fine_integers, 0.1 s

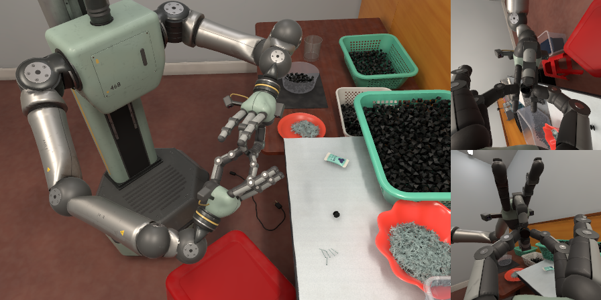R 669 -21 214, -10 86 51, 99 11 0, 14, tips 0 -18 145, 23 85 142, 0 14 146, -23 85 142. L 669 -18 219, 36 -80 -48, -6 50 -86, 20, tips 0 21 129, 23 -91 138, 0 -17 131, -23 -91 138. Camera 1073 -409 813, -54 44 -72, 68 73 -6
66916,-2079,21412,-7526,-8432,-13126,1404,0,-1819,14457,2303,8490,14249,0,1355,14646,-2303,8490,14248,66878,-1756,21904,-3322,24609,-14020,2028,0,2088,12873,2303,-9075,13770,0,-1710,13080,-2303,-9113,13764

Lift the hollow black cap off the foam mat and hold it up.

66921,-2086,21399,-7529,-8433,-13127,0,0,-1234,14280,2303,8479,14256,0,350,14231,-2303,8479,14256,66880,-1776,21903,-3313,24592,-14021,3029,0,2535,12883,2303,-9875,13270,0,-2307,13078,-2303,-9913,13164
